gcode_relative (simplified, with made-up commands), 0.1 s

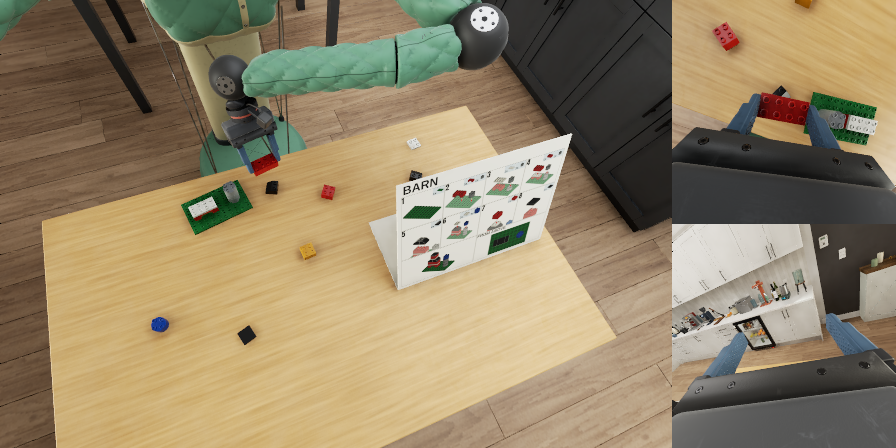R 689 -381 677, 99 15 -7, 13 -98 -14, 110. L 529 -38 106, 45 7 -89, 15 -99 0, 62. Camera 1038 -111 857, -35 21 -91, 39 92 6

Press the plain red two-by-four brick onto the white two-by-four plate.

T1 G91 G1 X0.0 Y-0.1 Z0.0
T2 G91 G1 X2.7 Y-21.2 Z2.2 A-0.1 B0.0 C-0.2 S51.1
